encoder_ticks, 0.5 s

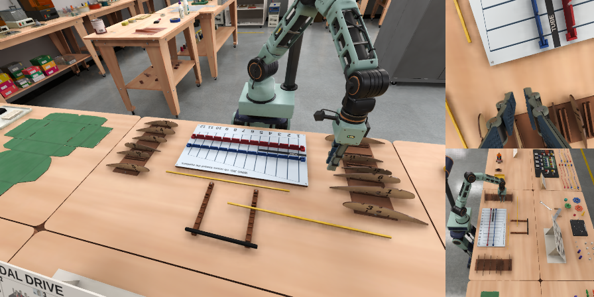R joints -57 31 -31 96 18 59 110, 449 285 83, -1 0 -100, -100 0 1, 19. Torso joints 411. Base. Camera 990 81 611, -70 -23 -68, -25 97 -7
1400,2404,1698,3137,2256,2715,3304,19,411,0,0,2048

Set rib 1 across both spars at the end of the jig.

1408,2601,1739,2782,2290,2867,3421,19,411,0,0,2048
